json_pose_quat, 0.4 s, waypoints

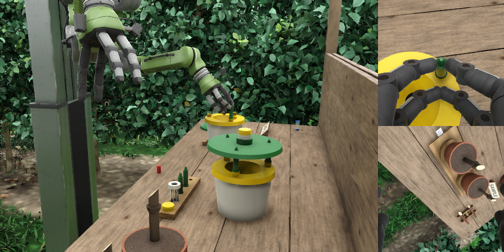R 339 -656 354, 19 -32 -93, 76 -56 35, 126, tips 18 -74 147, 18 74 147, -18 74 147, -18 -74 147. L 516 82 167, 63 -16 -76, -25 -97 0, 6, tips 19 11 145, 18 -11 145, -18 -4 145, -18 4 145. Base. Camera 610 -1312 453, -17 95 -25, 98 17 0
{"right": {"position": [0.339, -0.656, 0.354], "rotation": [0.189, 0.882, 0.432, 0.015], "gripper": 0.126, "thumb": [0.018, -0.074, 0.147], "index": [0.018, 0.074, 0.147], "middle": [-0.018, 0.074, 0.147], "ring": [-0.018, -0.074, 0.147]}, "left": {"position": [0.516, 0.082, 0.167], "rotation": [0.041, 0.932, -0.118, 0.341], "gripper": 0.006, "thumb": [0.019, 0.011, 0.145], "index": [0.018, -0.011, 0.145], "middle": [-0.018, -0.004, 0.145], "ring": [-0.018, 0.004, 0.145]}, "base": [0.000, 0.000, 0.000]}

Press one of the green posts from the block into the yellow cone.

{"right": {"position": [0.341, -0.655, 0.354], "rotation": [0.188, 0.882, 0.432, 0.013]}, "left": {"position": [0.513, 0.083, 0.159], "rotation": [0.043, 0.937, -0.125, 0.323], "gripper": 0.000, "thumb": [0.018, -0.027, 0.117], "index": [0.018, 0.041, 0.098], "middle": [-0.018, 0.042, 0.099], "ring": [-0.018, -0.042, 0.099]}}
